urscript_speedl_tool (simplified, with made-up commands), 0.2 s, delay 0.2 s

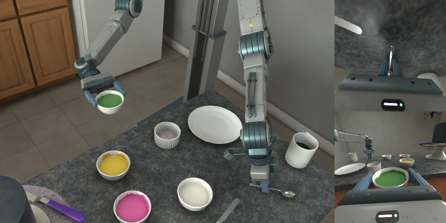R -160 730 876, 56 2 -83, -83 0 -56, 101. L 355 798 574, 36 93 -11, 30 0 95, 12. Camera 815, 4 67 75, 100 -7 0

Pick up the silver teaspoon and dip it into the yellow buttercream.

right: speedl(in_tool([0.000, 0.000, 0.000, 0.00, 0.00, 0.00]), a=5)
right: rq_move(42)
left: speedl(in_tool([0.002, 0.010, -0.003, 0.00, 0.00, 0.00]), a=5)
left: rq_move(255)
